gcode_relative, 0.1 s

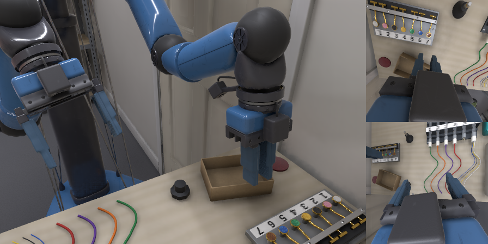R 557 -114 203, 59 13 -79, 4 -99 -13, 94. L 709 119 133, 16 -2 -99, -12 -99 0, 21. Camera 916 -186 443, -70 50 -52, 58 81 0

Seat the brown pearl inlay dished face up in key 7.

T2 G91 G1 X-0.3 Y-0.4 Z0.5
